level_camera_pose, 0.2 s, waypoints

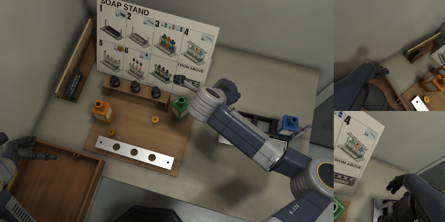R 147 877 364, 1 100 0, 65 -1 76, 59, tips 15 10 124, 24 84 125, 7 84 125, -10 40 66, -21 39 60. L -375 875 211, 59 75 30, 75 -39 -53, 96, tips 15 12 123, 21 -106 124, 4 -106 125, -13 -107 122, -28 -104 102. Base. Camera 1072, -1 94 35, 100 1 0
R537719341501600500565499576059t500500500i500500500m500500500r500500500l500500500 L406719303559575530575461447096t500500500i500500500m500500500r500500500l500500500 B500500500

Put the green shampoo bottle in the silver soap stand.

R524720343500600500572500570059l501500499 L406719303560575530575461447096
